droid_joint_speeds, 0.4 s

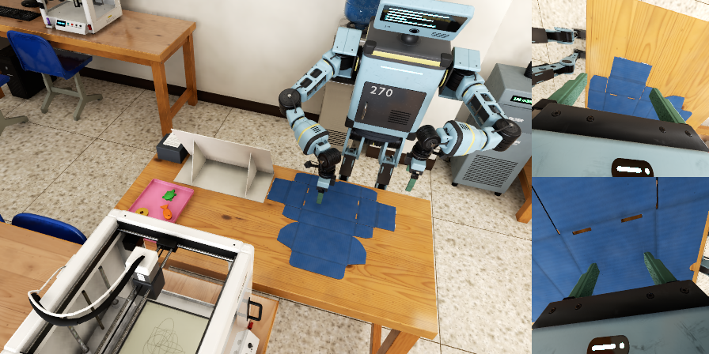R joints 70 35 -87 86 68 -76 -37, 463 -204 32, 0 0 -100, -100 1 0, 80. L joints 85 32 -83 103 81 -93 -21, 430 121 201, -1 -1 -100, 100 -1 -1, 110. Torso joints 516. Base. Camera 1653 -191 1219, -71 -16 -69, -27 96 6

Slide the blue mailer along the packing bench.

[-0.08, -0.12, -0.03, -0.19, -0.07, 0.08, -0.03, 0.27, 0.00, -0.01, 0.00, -0.02, 0.00, 0.00, -0.02, 0.00, 0.000, 0.000, 0.000, 0.000]
